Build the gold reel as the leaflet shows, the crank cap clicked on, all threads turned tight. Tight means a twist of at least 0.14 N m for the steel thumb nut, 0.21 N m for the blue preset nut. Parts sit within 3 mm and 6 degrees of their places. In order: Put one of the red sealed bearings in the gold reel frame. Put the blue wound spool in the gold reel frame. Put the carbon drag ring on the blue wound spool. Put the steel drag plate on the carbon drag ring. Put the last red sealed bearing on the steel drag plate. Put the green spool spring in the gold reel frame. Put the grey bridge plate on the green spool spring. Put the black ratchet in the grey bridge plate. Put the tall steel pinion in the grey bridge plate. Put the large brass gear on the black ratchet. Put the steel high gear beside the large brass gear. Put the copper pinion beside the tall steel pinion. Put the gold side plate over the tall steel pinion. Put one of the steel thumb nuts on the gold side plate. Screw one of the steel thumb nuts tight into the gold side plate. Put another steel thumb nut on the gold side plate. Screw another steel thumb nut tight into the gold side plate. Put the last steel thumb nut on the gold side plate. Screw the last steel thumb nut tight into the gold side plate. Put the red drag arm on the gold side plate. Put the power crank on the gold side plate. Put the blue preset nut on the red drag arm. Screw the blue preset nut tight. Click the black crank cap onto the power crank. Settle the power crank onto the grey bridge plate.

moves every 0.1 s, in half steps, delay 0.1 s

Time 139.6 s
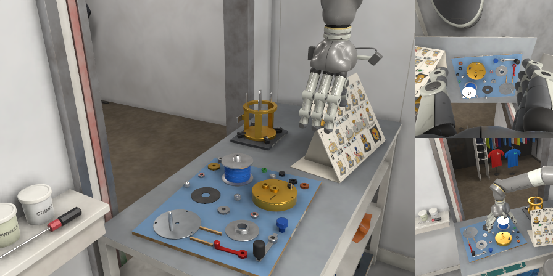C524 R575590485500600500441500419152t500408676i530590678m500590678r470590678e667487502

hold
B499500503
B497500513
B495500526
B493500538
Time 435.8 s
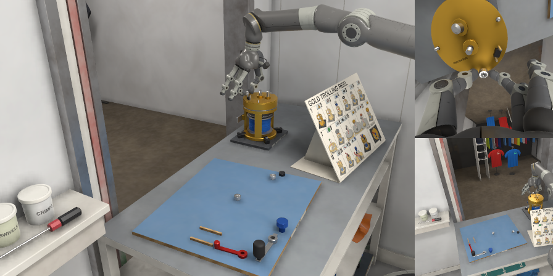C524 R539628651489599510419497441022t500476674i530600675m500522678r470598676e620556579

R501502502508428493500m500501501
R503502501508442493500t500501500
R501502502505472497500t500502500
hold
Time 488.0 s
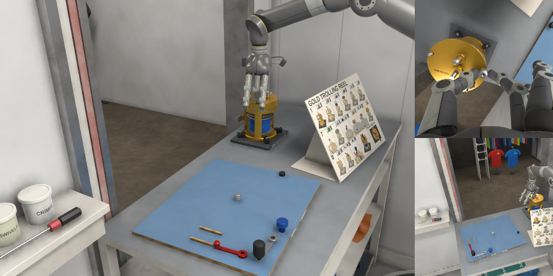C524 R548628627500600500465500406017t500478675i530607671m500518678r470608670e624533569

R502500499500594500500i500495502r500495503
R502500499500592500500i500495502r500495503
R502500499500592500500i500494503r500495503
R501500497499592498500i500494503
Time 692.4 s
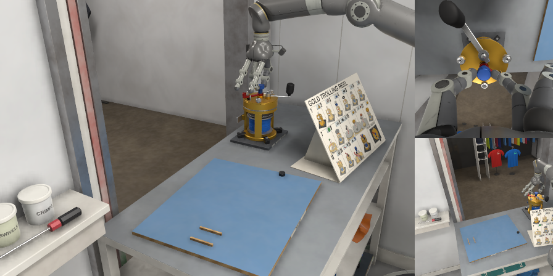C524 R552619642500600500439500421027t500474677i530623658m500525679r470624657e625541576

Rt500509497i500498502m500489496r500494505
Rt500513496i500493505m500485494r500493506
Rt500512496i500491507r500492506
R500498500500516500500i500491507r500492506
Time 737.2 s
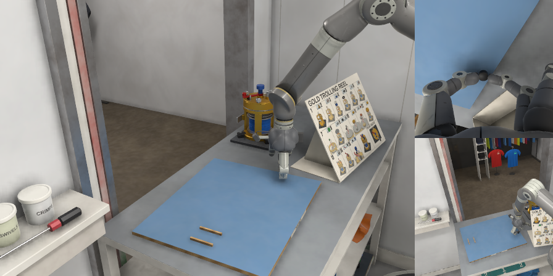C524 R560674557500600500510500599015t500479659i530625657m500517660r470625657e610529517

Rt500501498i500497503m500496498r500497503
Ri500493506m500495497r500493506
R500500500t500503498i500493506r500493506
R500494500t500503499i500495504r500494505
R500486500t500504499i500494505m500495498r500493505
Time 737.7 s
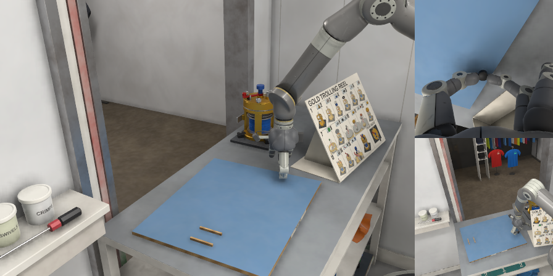C524 R560674557500600500510500599014t500478658i530619662m500516659r470619662e610529517

R500478500i500493505m500494498r500493505
R500472500t500505498i500493505m500493497r500493505
R500474500i500495504m500492497r500492505
R500478500t500506497i500493504r500492505
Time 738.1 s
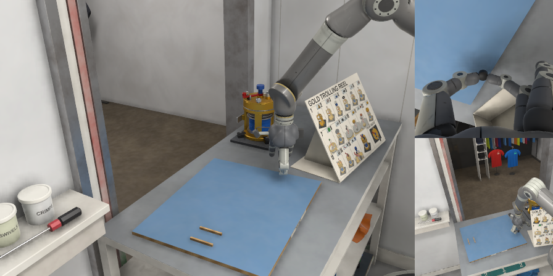C524 R560669557500600500510500599014t500479658i530611668m500516660r470611668e612526516

R500486500
Rm500492496r500494503
Ri500494503
Ri500494503r500495502
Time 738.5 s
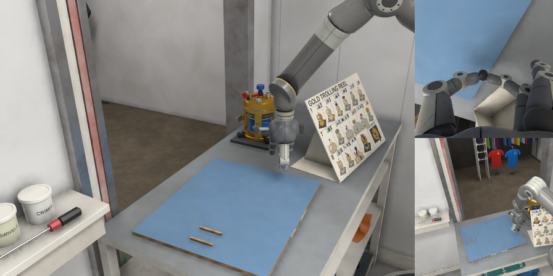C524 R560666556500600500510500599014t500479658i530604672m500516660r470603673e613524516

Ri500494503r500495502
Ri500495502r500495502
hold
R498502501i500497501
hold
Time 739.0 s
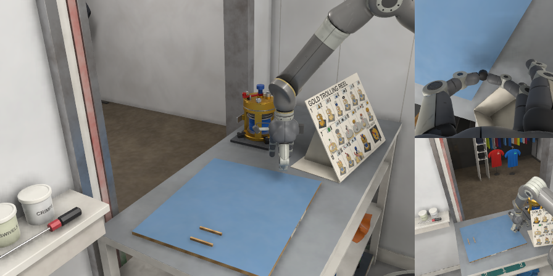C524 R560666556500600500510500599014t500479658i530596675m500516660r470595676e613524516

hold
hold
R503486501
R501468502
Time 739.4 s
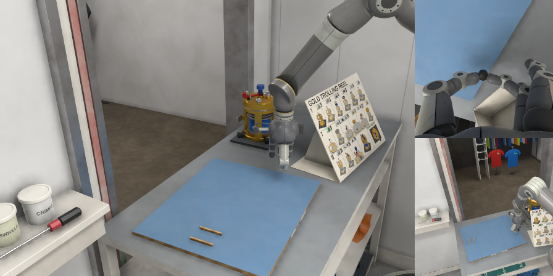C524 R560666557500600500510500599014t500479658i530595676m500516660r470595676e613524516

R499440503
R500414507
R502394520
R502386534
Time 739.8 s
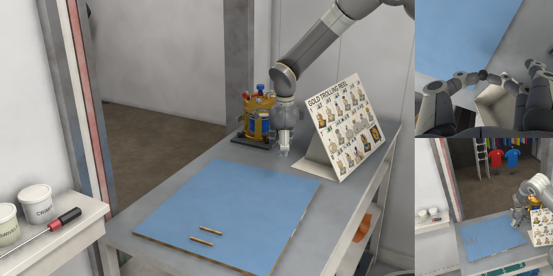C524 R560651558500600500510500599014t500479658i530595676m500516660r470595676e618517515

R500388554499502498500
R500398570
R499412587499502498500
R499424603500504500500
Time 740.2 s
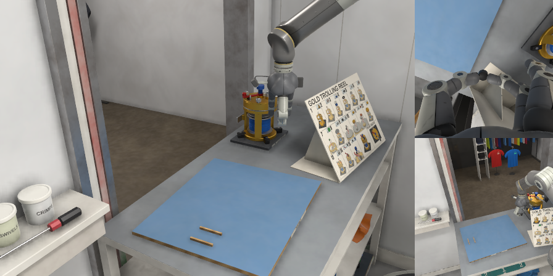C524 R560627571500600500511500599014t500479658i530595676m500516660r470595676e627508518

R500442612500504500500
R500454617500504500500
R500462621
R501464623500504500500
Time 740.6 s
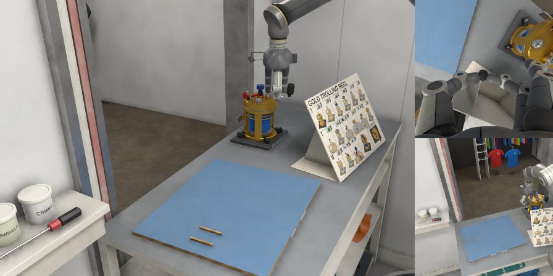C524 R559615595500600500514500599014t500479658i530595676m500516660r470595676e627509530

R500466621
R500468621500504500500
R501480618
R502500613501504502500
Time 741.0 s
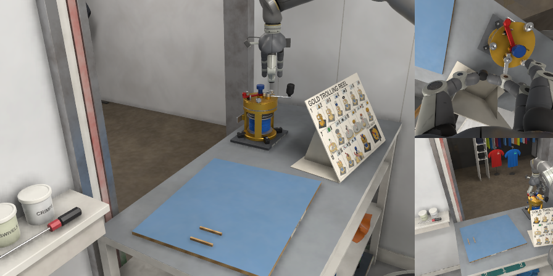C524 R559607622501600499517500599014t500479658i530595676m500516660r470595676e623518547

R501536583
R499564549
R497560518
R498540504503500501500
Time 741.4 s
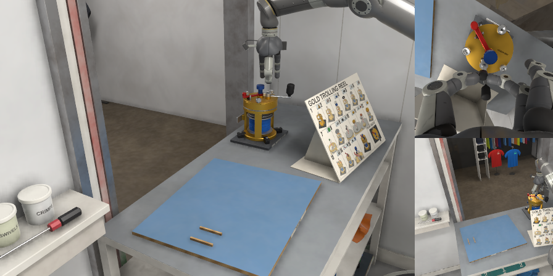C524 R559616638500600499518501598014t500479658i530595676m500516660r470595676e621531562

R499518498
hold
R500500500
hold
hold
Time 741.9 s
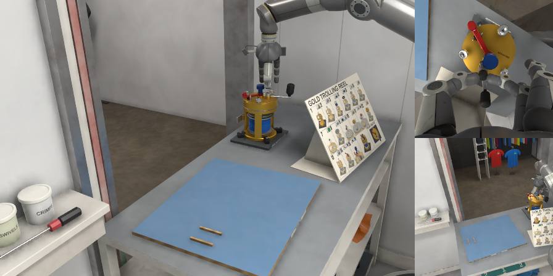C524 R559620638500600500518500598014t500479658i530595676m500516660r470595676e620533563

R500504500
R499510498
R499514498
R500516500
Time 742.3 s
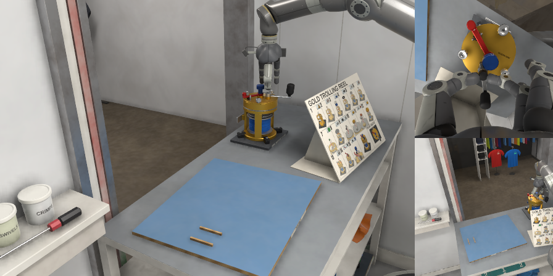C524 R559621638500600500518500598014t500479658i530595676m500516660r470595676e620533562

R500514500
R500510500
R500506500
Rt500505498m500491495
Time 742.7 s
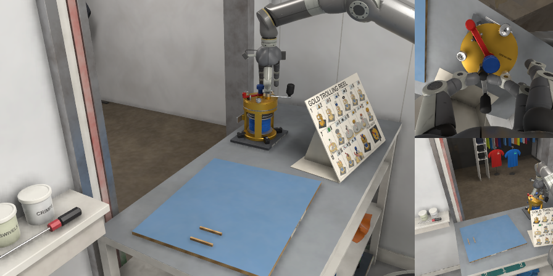C524 R559624638500600500518500598014t500479658i530595676m500516660r470595676e619534563

hold
hold
R500506500t500507497i500502499m500489494r500502499e495506496
R500514500t500513493i500505498m500480488r500505498e493508497
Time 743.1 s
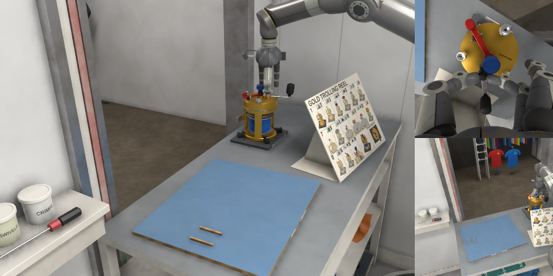C524 R559624638500600500518500598013t500479659i530595676m500516660r470595676e619534563

R500520500t500519488m500472480r500504498e496508500
R500528500i500501500m500471480r500501500e494510501
R501536502t500519489i500498501r500498501
R501544502t500519489i500496502m500471481r500497501
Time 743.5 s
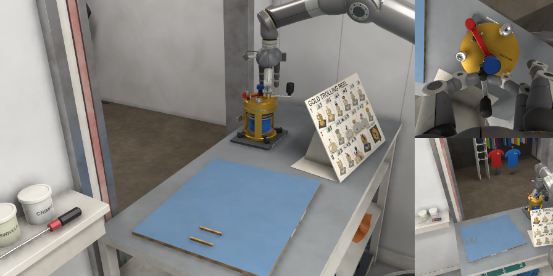C524 R559625638499600501518500598014t500479657i530599675m500516659r470599675e618535562

R501550502r500497501
R501554502
R501554502
R501550502
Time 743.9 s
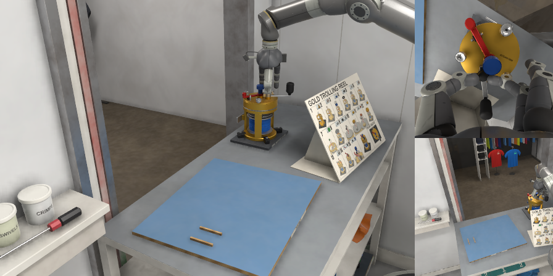C524 R559626638498600501518499598015t500478655i530596676m500517657r470595676e618535562

R501540502
R501528502
R500514500
R500502500
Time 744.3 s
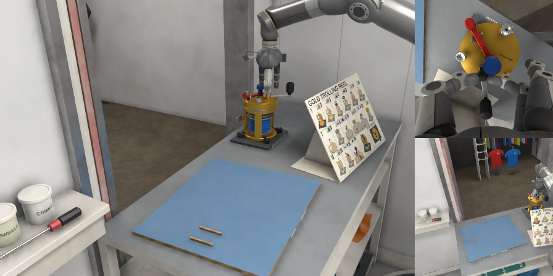C524 R559626638499600500518500598014t500478656i530595676m500516658r470595676e618535562

R501496502
R501492502
hold
hold
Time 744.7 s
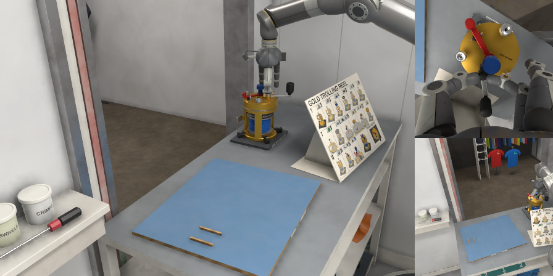C524 R559625638500600500518500598013t500479659i530595676m500515660r470595676e618535562

Rt500520487i500499500m500471479r500499501
R500496500
Rt500515491m500477485
Rt500505497i500501500m500491496r500500499
Rt500499500m500501500
R500496500t500498500m500502500r500501499
Rt500496500m500504500
Rt500495500i500502499m500506500r500503499
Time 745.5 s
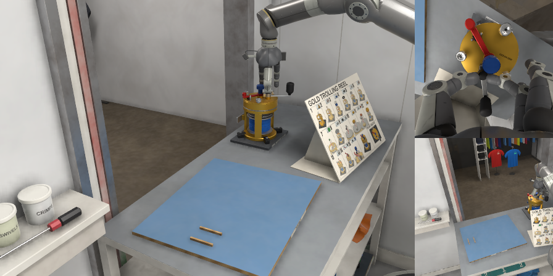C524 R559625638500600500518500598014t500478659i530596676m500516661r470595676e618534562

Rt500489499i500515492m500513499r500515492
Rt500489500i500517490m500514499r500520489
Ri500516490r500516490
Rt500496500i500514490m500505500r500513491
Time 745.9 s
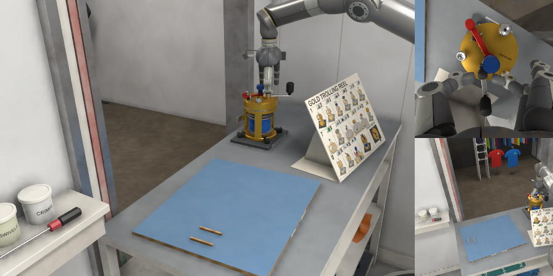C524 R559624638500600500518500598035t500469658i530607670m500527660r470608669e618534562

R500498500i500512491r500510492
R500490500i500508493r500508494
R504482500i500504496
R522472498i500502498r500502498
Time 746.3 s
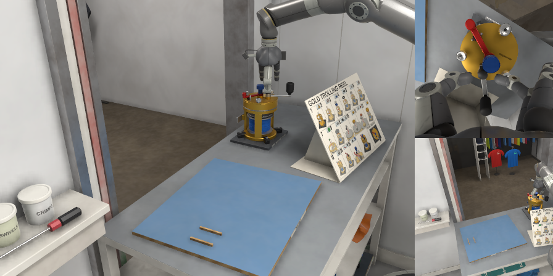C524 R559623638500600500518500598043t500465658i530623659m500532660r470623659e619534562

R542466496i500505496
R560464495r500501499
R566468493i500503497
R564470494t500501500r500505496
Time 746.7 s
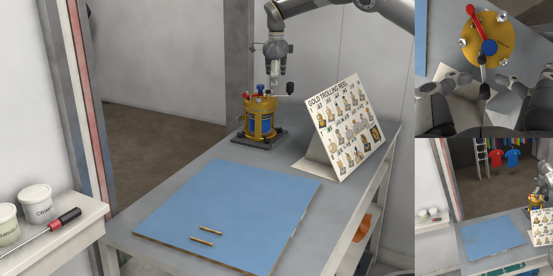C524 R567617638500600500519500598043t500465658i530624658m500532660r470621660e623525559

R558476496r500503497
R540492497r500501499
R518508499
R504520500
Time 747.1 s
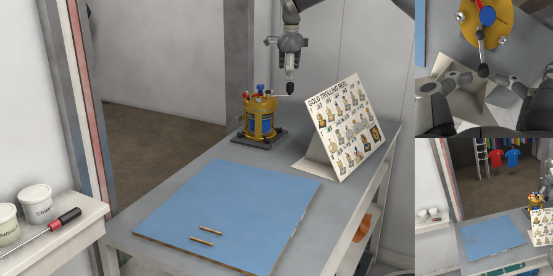C524 R579612637499600500518500598043t500466658i530625657m500532660r470625657e629516555

R500524500
R500528500
R500532500
R500530500
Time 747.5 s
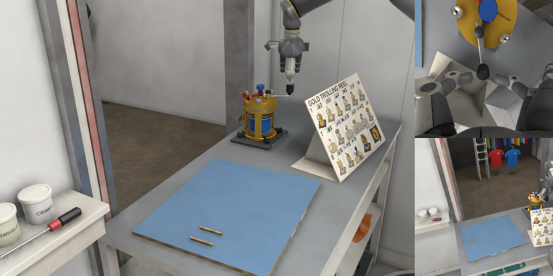C524 R580617637500600500518500598043t500466658i530625657m500532660r470625657e628517556

R500522500
hold
R500504500
hold
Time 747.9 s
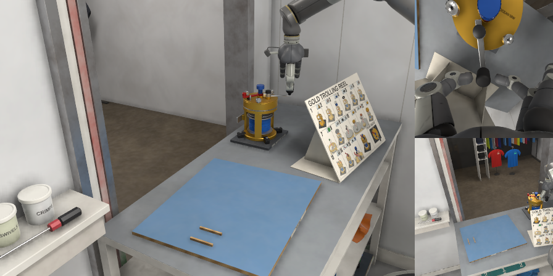C524 R580622637500600500518500598043t500466658i530625657m500532660r470625657e627519557

hold
Rt500505500m500496500
Rt500506500m500495500
Rm500495500
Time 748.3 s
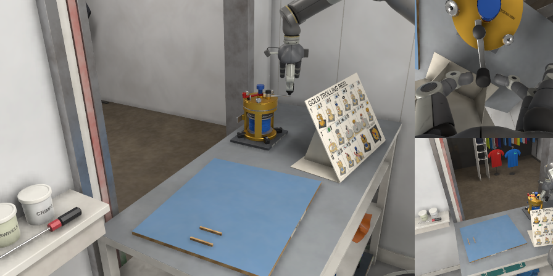C524 R580622637500600500518500598039t500468658i530625657m500530660r470625657e627519557

Rt500504500m500495500
Rt500503500m500495500
Rm500495500
Rt500503499m500495500
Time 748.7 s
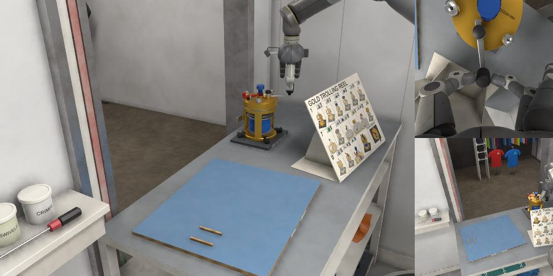C524 R580622637500600500518500598028t500472658i530625657m500524660r470625657e627519557

Rt500500499m500495500
Rt500500499i500499501m500498499r500499501
Rt500502498i500494505m500496497r500496504
Rt500505497i500493506m500494496r500493506
R501500502t500504498i500492506r500491507
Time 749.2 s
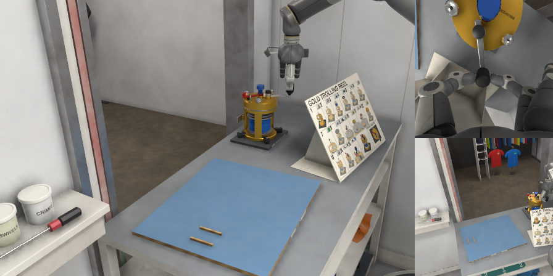C524 R580622637500600500518500598025t500472658i530623658m500521660r470624658e627519557

R500498504t500505499i500492506m500493498r500490507
R501498506i500492506r500494505
R501498506i500492505r500498501
R500500507t500505498i500492505m500493497
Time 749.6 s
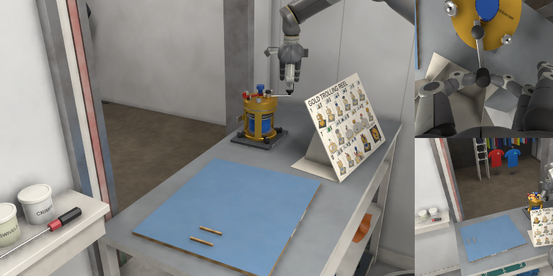C524 R580622638500600500518500598024t500474658i530613666m500521660r470608670e627519557

R501500509i500492505r500499501
R501500509i500492505r500495503
R501500509i500492505
R501500506i500493503r500498501
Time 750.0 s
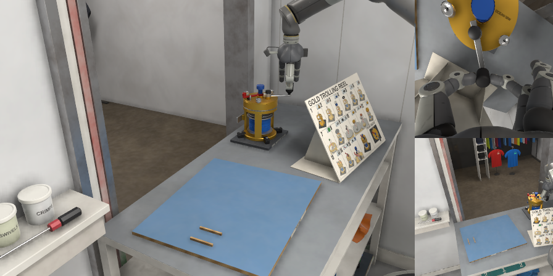C524 R580622639500600500518500598024t500474658i530603672m500521660r470607671e627520558

R501500506i500496502r500498501
hold
Ri500498501m500493497r500497501
hold
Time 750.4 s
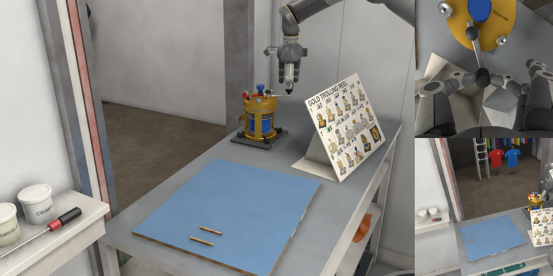C524 R580622640500600500518500598023t500474658i530597676m500520660r470603673e626521559

Rr500497501
Rr500495502
R502498503
R500498504r500496502
R500500504
R502500503
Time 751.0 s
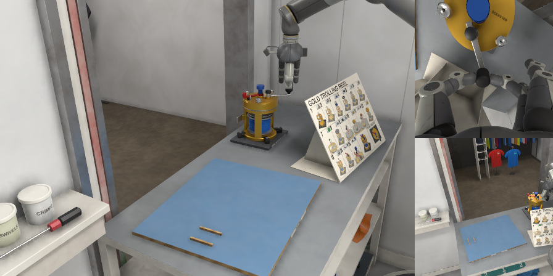C524 R579622641500600500518500598023t500474658i530595676m500520660r470596676e626521560

hold
R501500502
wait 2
Rt500504499m500495498
Rt500501499m500498499
Rt500499500m500501500
Rt500498500m500502500
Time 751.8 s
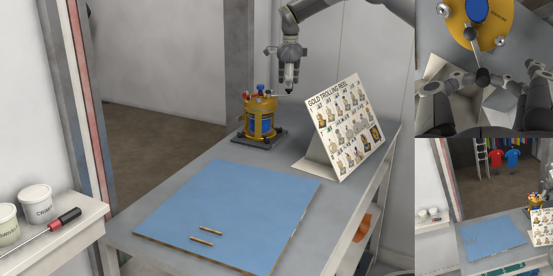C524 R580622641500600500518500598024t500473658i530595676m500521660r470595676e626521560

Rt500497500m500503500
Rt500496500m500504500
Rt500490500i500514492m500511500r500515492
Rt500491501i500517491r500517491
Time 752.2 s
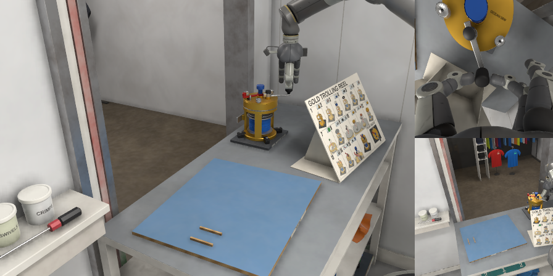C524 R580622641500600500518500598032t500469658i530596676m500525660r470595676e626521560

Rt500496500i500516490r500520487
Ri500515489r500515490
Ri500513490r500512491
R500498500t500501500i500510492r500508494
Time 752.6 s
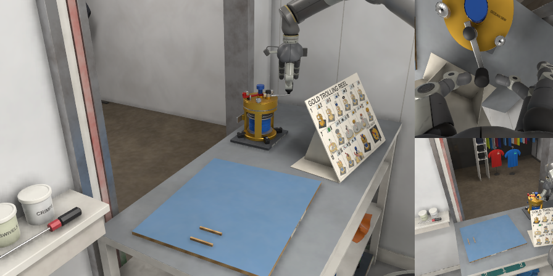C524 R580622641500600500518500598046t500463658i530617663m500533660r470618662e626521560

R500496500
R500486500i500501499
R500472500i500504497r500501499
R502446499
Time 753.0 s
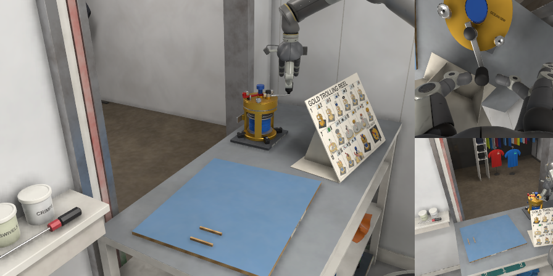C524 R580620641500600500518500598046t500464658i530622660m500533660r470623659e627521560

R502422499i500502498r500502498
R504408495
R508406490
R515412482
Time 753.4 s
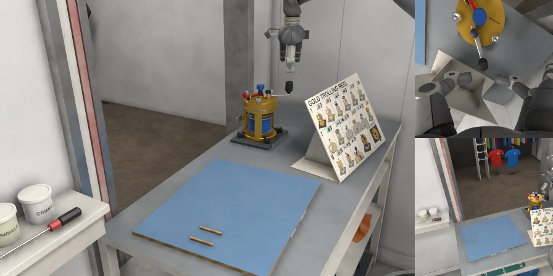C524 R580603640500600501519499598046t500464658i530625657m500533660r470623659e630515558

R519422477r500503497
R518446480e515476479
R515468486e507486484
R508488493
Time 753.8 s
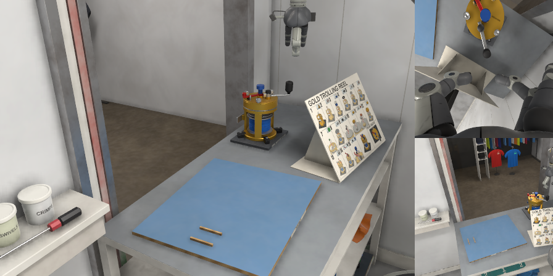C524 R584588636499600501518499598046t500464658i530625657m500533660r470622659e636508553

hold
R500500500
hold
hold
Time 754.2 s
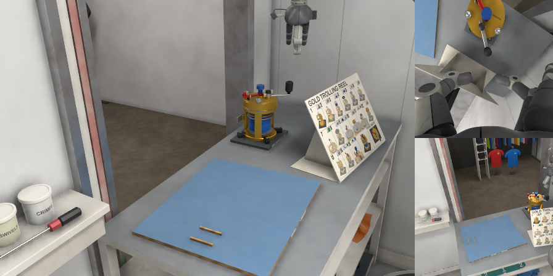C524 R585587636500600500518500598046t500464658i530625657m500533660r470622659e636507552

hold
hold
hold
hold
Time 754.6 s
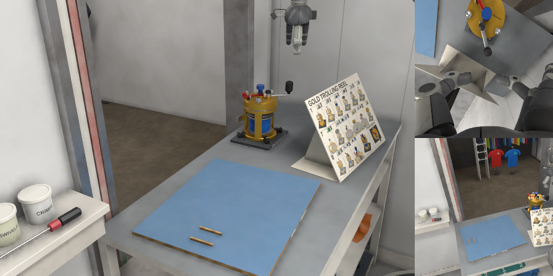C524 R585587636500600500518500598046t500464658i530625657m500533660r470622659e636507552

hold
hold
hold
hold
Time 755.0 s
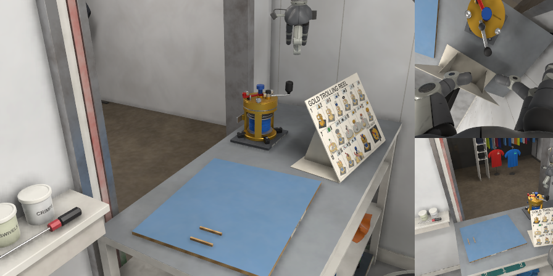C524 R585587636500600500518500598046t500464658i530625657m500533660r470622659e636507552

done
